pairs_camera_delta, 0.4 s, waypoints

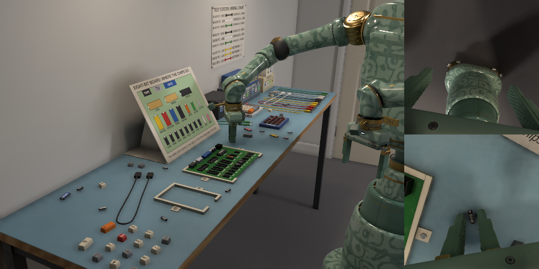R 120 17 1580, 0 94 35, -16 -34 93, 18. L 465 92 1150, -1 94 34, -50 -30 81, 110. Base. Camera 574, 0 -94 -34

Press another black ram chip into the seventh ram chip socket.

R: position x=+0 y=-2 z=-1 rotation rx=+0.0 ry=-0.5 rz=-0.1 grip=-18 | L: position x=+0 y=+1 z=+0 | base forward=+0 left=+0 turn_left=+0.1
